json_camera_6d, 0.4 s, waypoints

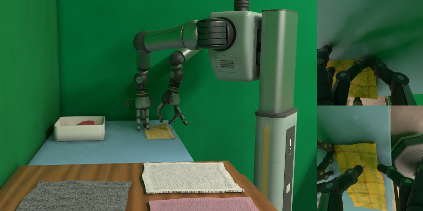R 37 75 2020, -22 97 12, 98 21 4, 27, tips 0 -23 145, 23 98 133, 0 21 146, -23 101 131. L -69 97 2052, 9 99 14, 9 -15 98, 0, tips 0 6 145, 23 -78 145, 0 -5 147, -23 -78 145. Base. Camera 425, 0 -99 -15
{"right": {"position": [0.037, 0.075, 2.020], "rotation": [-0.011, -0.129, 0.992, 0.976, 0.214, 0.038], "gripper": 0.027, "thumb": [0.000, -0.023, 0.145], "index": [0.023, 0.098, 0.133], "middle": [0.000, 0.021, 0.146], "ring": [-0.023, 0.101, 0.131]}, "left": {"position": [-0.069, 0.097, 2.052], "rotation": [-0.992, 0.077, 0.101, 0.089, -0.150, 0.985], "gripper": 0.000, "thumb": [0.000, 0.006, 0.145], "index": [0.023, -0.078, 0.145], "middle": [0.000, -0.005, 0.147], "ring": [-0.023, -0.078, 0.145]}, "base": [0.000, 0.000, 0.000]}

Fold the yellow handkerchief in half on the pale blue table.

{"right": {"position": [0.036, 0.063, 2.018], "rotation": [0.548, -0.003, 0.837, 0.816, 0.225, -0.533], "gripper": 0.027, "thumb": [0.000, -0.023, 0.145], "index": [0.023, 0.102, 0.129], "middle": [0.000, 0.022, 0.147], "ring": [-0.023, 0.103, 0.129]}, "left": {"position": [-0.069, 0.101, 2.052], "rotation": [-0.992, 0.079, 0.100, 0.087, -0.147, 0.985], "gripper": 0.000, "thumb": [0.000, -0.010, 0.136], "index": [0.023, -0.078, 0.145], "middle": [0.000, 0.021, 0.132], "ring": [-0.023, -0.078, 0.145]}, "base": [0.000, 0.000, 0.000]}
